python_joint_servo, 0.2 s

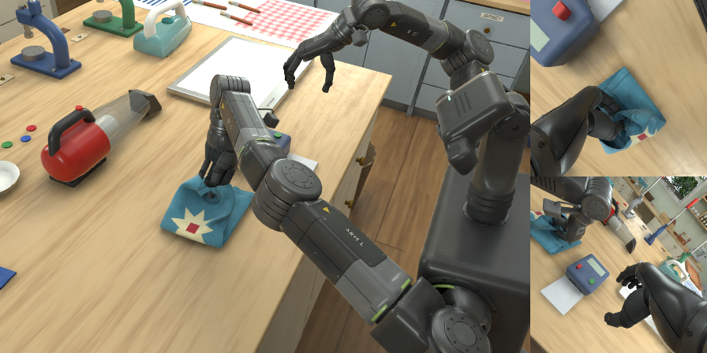R joints 149 67 -106 106 -78 78 -158, 481 -302 1071, 0 0 -100, 95 31 0, 65, tips 15 7 124, 21 87 126, 4 87 125, -12 88 122, -28 90 109. L joints 113 -17 -103 30 97 -108 -43, 565 5 928, -4 84 -54, -3 54 84, 2, tips 16 -39 123, 20 -57 125, 4 -56 125, -13 -51 122, -27 -53 109. Torso joints 170. Camera 185 659 1649, 28 -70 -66, -90 -43 7
right.servo_j([2.596, 1.162, -1.852, 1.844, -1.360, 1.359, -2.750])
right.gripper.move(0.065)
right.move_thumb(0.015, 0.007, 0.124)
right.move_index(0.021, 0.087, 0.126)
right.move_middle(0.004, 0.087, 0.125)
right.move_ring(-0.012, 0.088, 0.122)
right.move_little(-0.028, 0.090, 0.109)
left.servo_j([1.976, -0.301, -1.789, 0.529, 1.685, -1.879, -0.747])
left.gripper.move(0.002)
left.move_thumb(0.016, -0.039, 0.123)
left.move_index(0.020, -0.057, 0.125)
left.move_middle(0.004, -0.056, 0.125)
left.move_ring(-0.013, -0.051, 0.122)
left.move_little(-0.027, -0.053, 0.109)
torso.move(0.170)

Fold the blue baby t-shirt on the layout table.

left.servo_j([1.979, -0.292, -1.784, 0.544, 1.688, -1.875, -0.740])
left.gripper.move(0.000)
left.move_thumb(0.016, -0.041, 0.121)
left.move_index(0.021, -0.058, 0.124)
left.move_middle(0.004, -0.061, 0.125)
left.move_ring(-0.013, -0.061, 0.122)
left.move_little(-0.029, -0.063, 0.110)
